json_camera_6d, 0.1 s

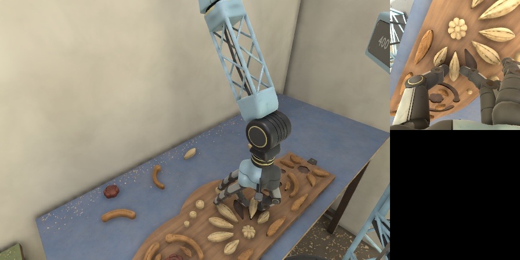R 182 227 730, 1 82 58, -95 -17 26, 22, tips 0 -25 176, 30 109 169, 0 20 178, -30 109 169. Base. Camera 661, -4 -82 -56
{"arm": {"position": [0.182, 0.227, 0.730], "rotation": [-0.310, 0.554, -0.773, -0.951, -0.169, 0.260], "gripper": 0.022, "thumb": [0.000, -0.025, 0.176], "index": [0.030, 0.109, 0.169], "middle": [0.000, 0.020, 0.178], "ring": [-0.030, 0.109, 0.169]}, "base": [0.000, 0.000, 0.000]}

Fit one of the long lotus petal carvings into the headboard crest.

{"arm": {"position": [0.182, 0.232, 0.733], "rotation": [-0.310, 0.553, -0.773, -0.951, -0.169, 0.261], "gripper": 0.007, "thumb": [0.000, -0.022, 0.175], "index": [0.030, 0.109, 0.169], "middle": [0.000, 0.015, 0.176], "ring": [-0.030, 0.109, 0.169]}, "base": [0.000, 0.000, 0.000]}
